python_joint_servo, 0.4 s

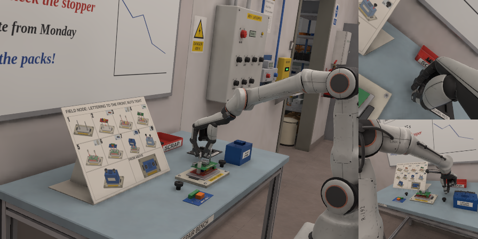R joints 16 3 110 12 34 -40, 643 -108 39, 5 -1 -100, 100 0 5, 3, tips 21 55 176, 34 79 178, 8 79 178, -13 57 88, -30 56 80. Torso joints 358. Base. Camera -67 1358 513, 48 -85 -21, -85 -51 10
arm.servo_j([0.284, 0.061, 1.914, 0.210, 0.597, -0.694])
arm.gripper.move(0.003)
arm.move_thumb(0.021, 0.055, 0.176)
arm.move_index(0.034, 0.079, 0.178)
arm.move_middle(0.008, 0.079, 0.178)
arm.move_ring(-0.013, 0.057, 0.088)
arm.move_little(-0.030, 0.056, 0.080)
torso.move(0.358)
base.move(0.000, 0.000, 0.000)

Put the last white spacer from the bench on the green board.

arm.servo_j([0.197, -0.117, 1.948, 0.015, 0.735, -0.511])
arm.gripper.move(0.000)
arm.move_thumb(0.022, 0.060, 0.175)
arm.move_index(0.033, 0.077, 0.178)
arm.move_middle(0.009, 0.078, 0.178)
arm.move_ring(-0.015, 0.059, 0.084)
arm.move_little(-0.030, 0.057, 0.077)
